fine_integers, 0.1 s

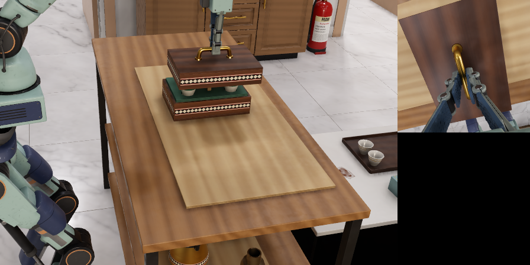R 622 -33 246, -1 -1 -100, -13 -99 1, 12. Base. Camera -19 -1404 897, 34 77 -54, 93 -38 4
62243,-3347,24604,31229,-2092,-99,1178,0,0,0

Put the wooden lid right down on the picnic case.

62758,1142,23740,31295,-1964,-55,0,-2,0,0
